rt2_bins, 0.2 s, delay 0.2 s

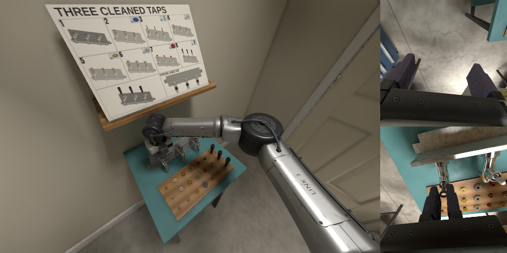R 587 -11 946, 6 2 -100, 31 -95 0, 14. L 356 353 1175, 0 0 -100, 0 -100 0, 94. Base. Head -19 44. Camera 238 -27 1425, 68 -23 -69, -32 -95 0

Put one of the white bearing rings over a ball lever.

0 128 128 126 126 134 128 227 128 128 128 128 128 128 0 128 128 128 128 128
